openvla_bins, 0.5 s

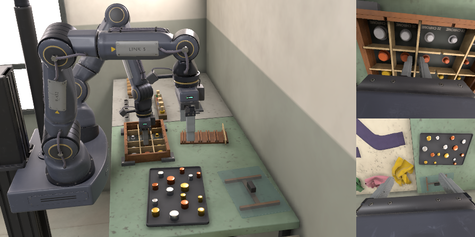R 24 21 1067, 3 90 43, -13 -42 90, 110. L -138 95 1689, 3 90 43, -13 -42 90, 16. Base. Camera 840, -3 -90 -43

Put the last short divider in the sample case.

128 128 128 128 128 128 255 136 86 110 128 120 124 37 128 128 128
